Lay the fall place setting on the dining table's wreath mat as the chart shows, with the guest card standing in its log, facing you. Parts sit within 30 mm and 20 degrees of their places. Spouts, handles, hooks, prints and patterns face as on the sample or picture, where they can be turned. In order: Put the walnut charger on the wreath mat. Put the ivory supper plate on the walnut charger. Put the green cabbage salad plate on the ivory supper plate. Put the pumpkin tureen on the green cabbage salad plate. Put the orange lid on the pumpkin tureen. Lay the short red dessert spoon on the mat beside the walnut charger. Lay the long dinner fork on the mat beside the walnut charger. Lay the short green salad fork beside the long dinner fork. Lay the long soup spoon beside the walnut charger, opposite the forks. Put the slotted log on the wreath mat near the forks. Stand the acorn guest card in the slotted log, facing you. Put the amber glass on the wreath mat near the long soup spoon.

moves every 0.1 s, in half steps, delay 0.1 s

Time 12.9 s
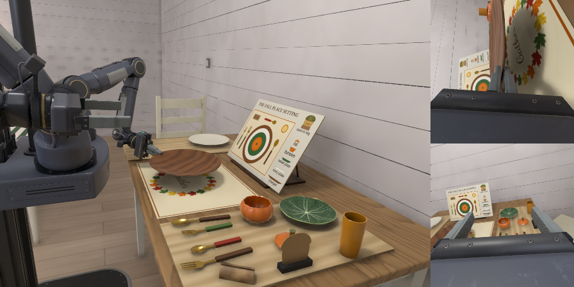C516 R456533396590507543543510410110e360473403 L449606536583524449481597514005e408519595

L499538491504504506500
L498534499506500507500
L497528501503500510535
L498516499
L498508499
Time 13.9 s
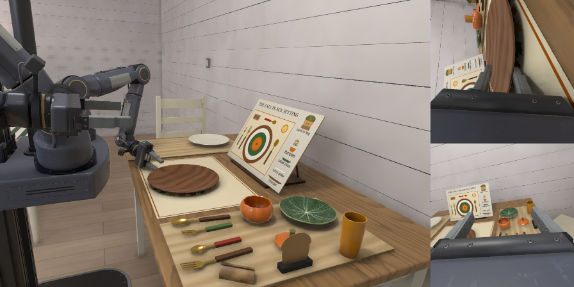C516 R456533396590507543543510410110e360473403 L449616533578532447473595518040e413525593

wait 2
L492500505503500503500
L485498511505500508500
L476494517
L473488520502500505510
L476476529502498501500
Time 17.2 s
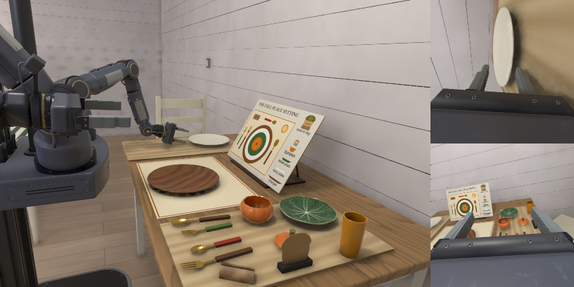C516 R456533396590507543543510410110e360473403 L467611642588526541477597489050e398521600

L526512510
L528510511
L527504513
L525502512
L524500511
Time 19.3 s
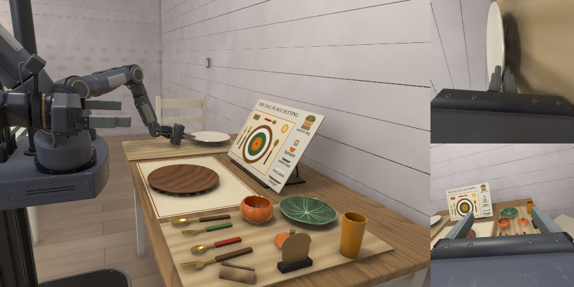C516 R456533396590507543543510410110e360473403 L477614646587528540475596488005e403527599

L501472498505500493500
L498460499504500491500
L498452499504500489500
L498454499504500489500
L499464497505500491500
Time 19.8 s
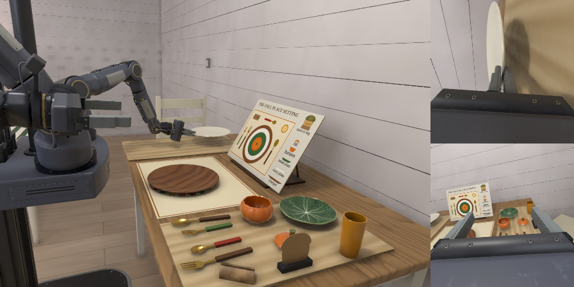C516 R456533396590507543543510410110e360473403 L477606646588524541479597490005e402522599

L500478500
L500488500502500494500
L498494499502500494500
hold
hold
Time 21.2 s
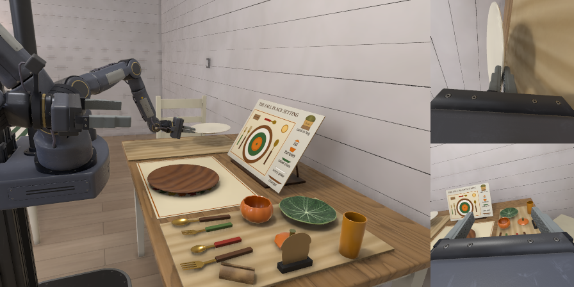C516 R456533396590507543543510410110e360473403 L477603646589521541481598491005e401520599

L487466439503518497500
L481468415501522498500
L477470392501526498500
L475476383503528499500
L476482381503528499500
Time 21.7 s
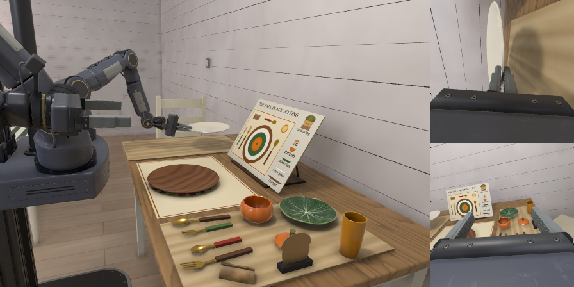C516 R456533396590507543543510410110e360473403 L473596626594522524478598495005e398510597

L477486377501528498500
L478490375501528498500
L477492377501528498500
L478494375501530498500
L478496374501530498500
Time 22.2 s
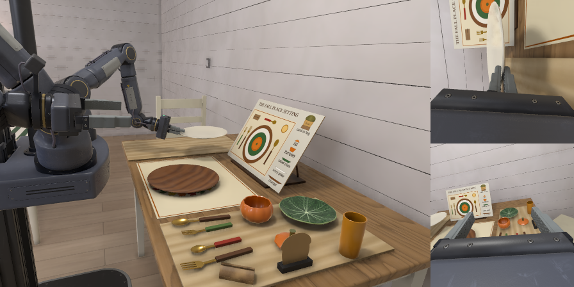C516 R456533396590507543543510410110e360473403 L467594596597524500476597502005e397503594

L480498374501530498500
L480502376499530497500
L480504374499530497500
L479508378500528500500
L481510379500528500500
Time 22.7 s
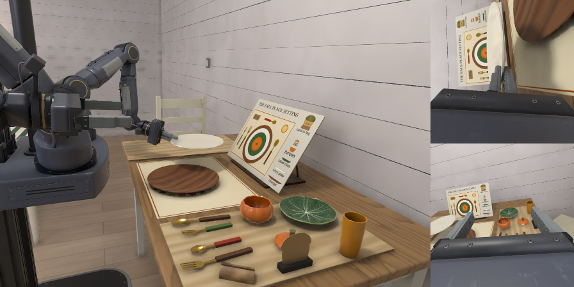C516 R456533396590507543543510410110e360473403 L462596564593526474476597509005e401503592

L481516379499530497500
L481524383499530497500
L483532390498528499500
L487538418498522499500
L491544445500516500500
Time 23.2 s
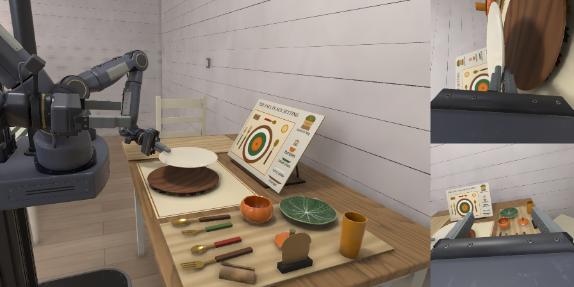C516 R456533396590507543543510410110e360473403 L457602534583528452476596516005e411511589

L495542474501508503500
L497538490502504505500
L499534497504502506500
L498530499502500507519
L498516499499500504500
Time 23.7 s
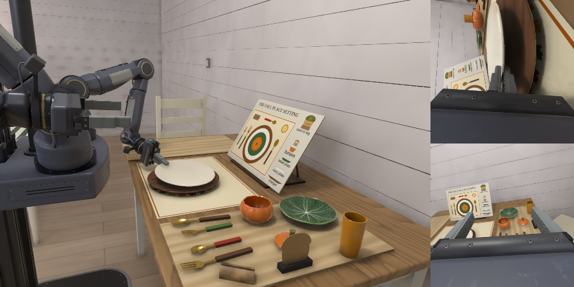C516 R456533396590507543543510410110e360473403 L456614529577536448471593521005e418520588

L497504501
L497502501500500500500
hold
hold
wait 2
R507504492495500502460 L497498501503500503500
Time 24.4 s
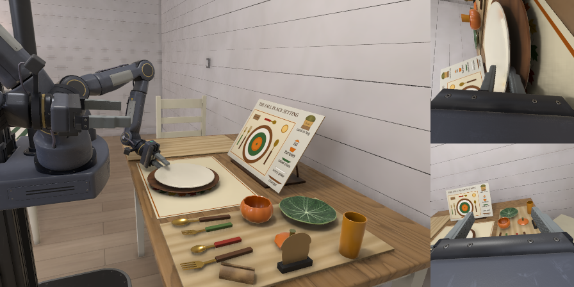C516 R456533396590507543543510410110e360473403 L456615529577536448470593520024e419521588

R517508485489502506460 L495498502507500509500
R532514472482504512460 L492498503512500518500
R543520461476504517500 L492498505517500524500
R554522455471504519460 L488496508518500526500
R559522452467506519460 L483496511516500525500
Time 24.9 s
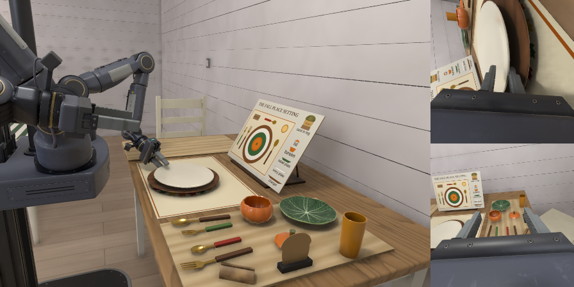C516 R464537390589521540541500409074e366470401 L455615530571551452458586529024e420513583

R565520454464506520460 L476494517514500520500
R566518457465506519473 L471488519510498513500
R572514457463504518500 L467474524503496508500
R577510461464504516500 L466460527497490503500
R585506469463504513500 L470448533489480500500
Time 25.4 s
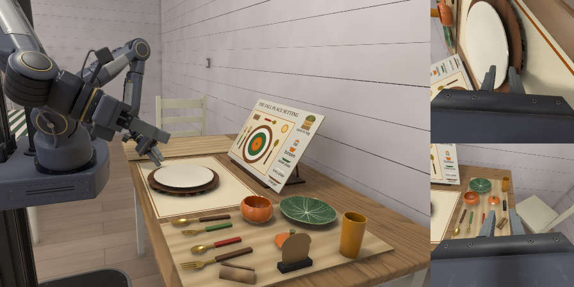C516 R482542378585547525539478411026e383464400 L449611535564564458446577535024e416499578

R593504476461504511500 L476442540483472500500
R601500483461504511500 L479444548480468501500
R606498492460502508500 L479450554480466501500
R607498505462502504500 L479458560482466502500
R610498515463502503500 L478464567483466500500
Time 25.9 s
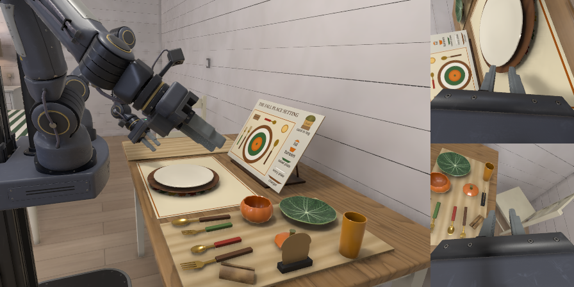C516 R508543374580560505540453422026e404461401 L443598547574559467440579507024e400488581

R606500526467500502500 L479470569483466500500
R605500539469500503500 L481474572480466501500
R599504549470500499500 L482478574480466501500
R594506556473500498500 L482482574483468500500
R571510549479500498500e558516512 L484486563486472499500
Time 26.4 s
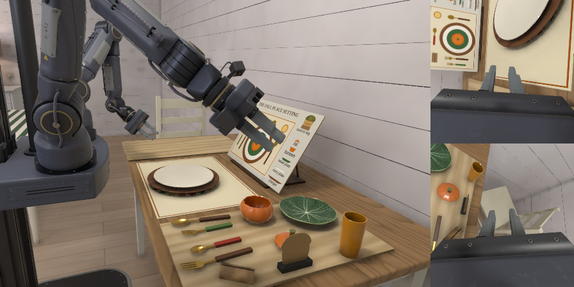C516 R536544383579560488541433438026e427462409 L438591565581556481441577476024e386481581

R557508546486498499500e540518490 L487490551489478500500
R545508539488500498500 L487492544489480500500
R549512549486500497500 L487492549489476502500
R559518568484498498500 L484492563485472501500
R562528582484498498500 L484492575483468500540
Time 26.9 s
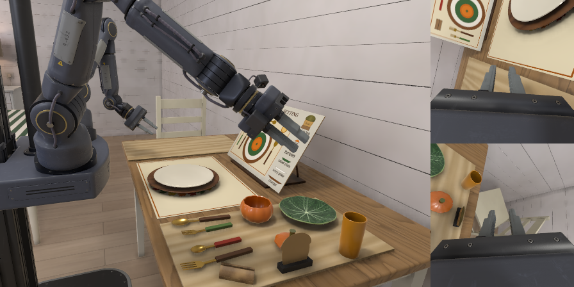C516 R551548396580557480541425448026e439467410 L434589579583555493449573455024e381479581

R558534589484500498500 L482494579483466500540
R549540590486500497500 L481496576482466502540
R544544592488500498500 L481498576482466502540
R535550593487500499500 L480498574482466502540
R526554594489500500500 L481500570483468500540
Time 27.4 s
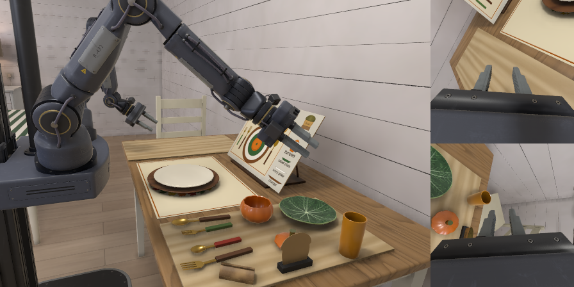C516 R565558420580553473540418459026e457476421 L430588600583556510466563431046e377478581

R515560594489502500500 L484500558487474499500
R507564593491504501500 L488500542491482501500
R498568587493504502500 L493498523496490500500
R491572584492504503500 L495498509
R483576581492504505500 L497498501500498500500
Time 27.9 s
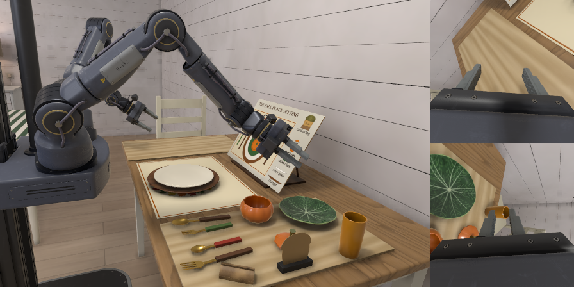C516 R568575444579551466540415465026e469489438 L427588611580557519479556420079e376479581

R475576576492504505500
R465582572493506508500
R459584566493506508500
R461586556493506508500
R467590541493506508500
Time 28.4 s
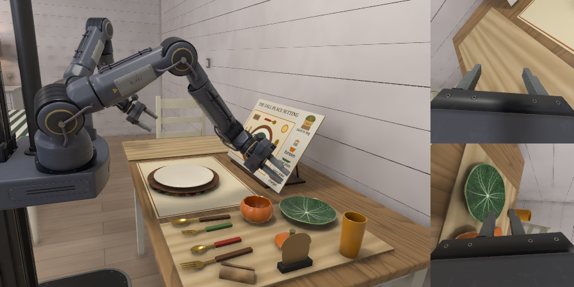C516 R560596463574553459544416469026e475504455 L427588612580557519479556420079e376479581

R482580523495504507500
R498558506497502503500
R506534496
R504514495
R501502498
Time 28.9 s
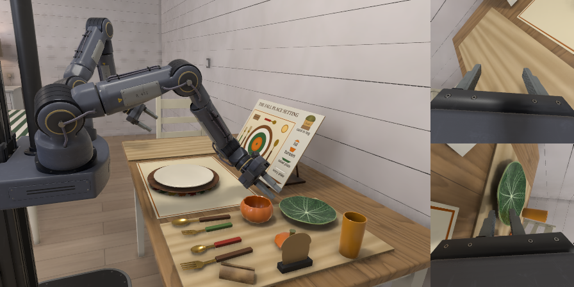C516 R558612467571554454546416471026e478519463 L427588612580557519479556420079e376479581

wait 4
R499496497 L499500497
hold
L499500497
hold
hold
R505508491
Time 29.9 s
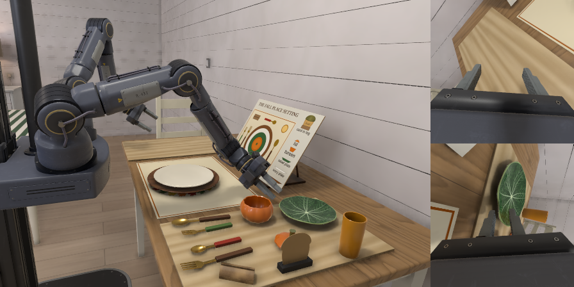C516 R558612467571554455546416471026e478519463 L427588611580557519479556420079e376479582

R514516486
R520522482
R524518483
R522516483
R519508484
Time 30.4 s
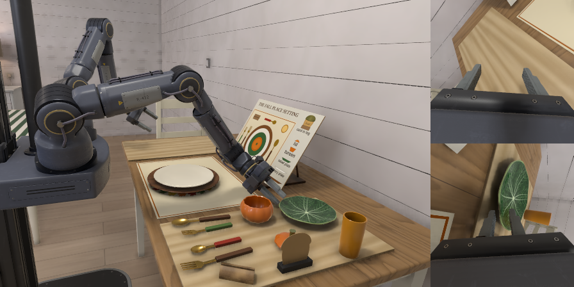C516 R562616464571554455546416471026e480523461 L427588611580557519479556420079e376479582

R511504489
R503500497
L499498497
R498498499500500500474
hold
hold
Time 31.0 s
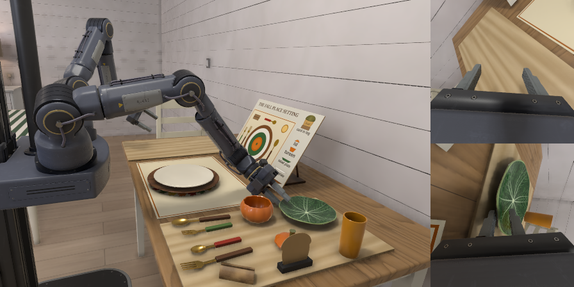C516 R565617463571554455546416471026e481526460 L427588611580557519479556420079e376479582

hold
hold
hold
hold
R499498497500500500500
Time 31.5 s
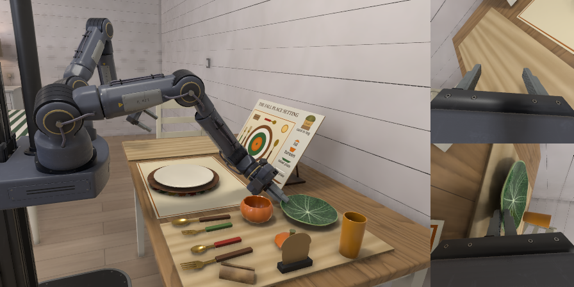C516 R565616463571553454545415472007e481526461 L427588611580557519479556420079e376479582

R499490497500500496500
R499478497495500490500
R499468497492500486500
R499462497489500483500
R503454497487500478500
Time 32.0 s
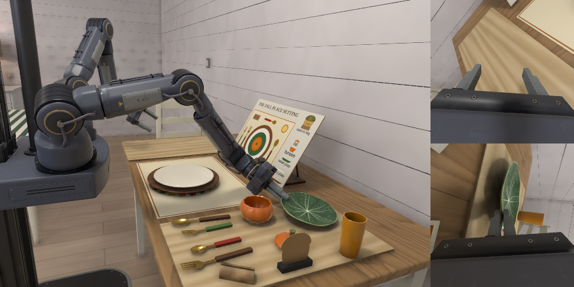C516 R565613463575547452539411475004e479525463 L427588611580557519479556420079e376479582

R501464498489500483500
R501474498492500488500
R499486497495500492500
R499494497
hold
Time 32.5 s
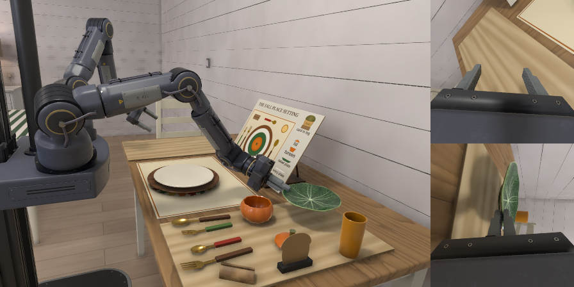C516 R565606462580533449528406482004e478524467 L427588611580557519479556420079e376479582

hold
R489490500500496500500
R479480505500488500500
R458470514499478497500e478444513
R439468519499470497500e470434516
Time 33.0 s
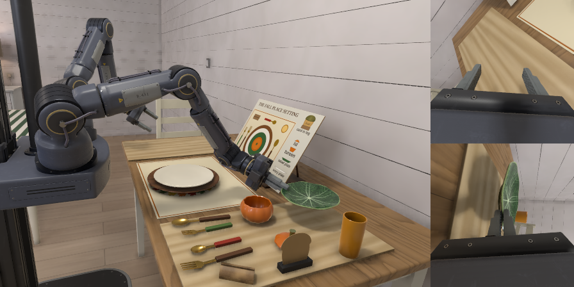C516 R564604463581533452529406483004e477521467 L427588611580557519479556420079e376479582

R422472523498466499500
R414478527500462500500
R412484528500460500500
R416486529500462500500
R416490529498462499500
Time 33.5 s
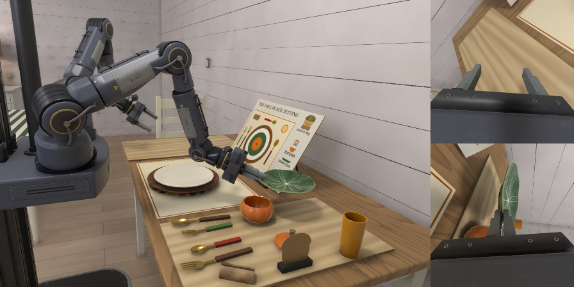C516 R544598470592533481532406494004e469504469 L427588611580557519479556420079e376479582

R416492529499462497500
R415494531501460498500
R417494530500462500500
R417496530500462500500
R417496530501460498500
